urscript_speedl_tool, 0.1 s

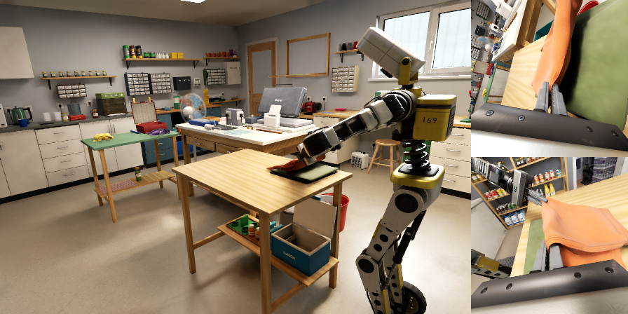R 492 437 1557, -73 35 -59, -62 4 78, 4. L 330 434 1424, -9 52 85, 38 81 -46, 6. Base. Camera 549, -1 27 96, 100 5 0

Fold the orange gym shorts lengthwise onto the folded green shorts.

speedl(in_tool([-0.046, -0.064, 0.006, 0.00, 0.00, 0.00]), a=5) # right
rq_move(252) # right
speedl(in_tool([0.012, 0.072, -0.033, 0.00, 0.00, 0.00]), a=5) # left
rq_move(242) # left
set_base([0.000, 0.000, 0.00])
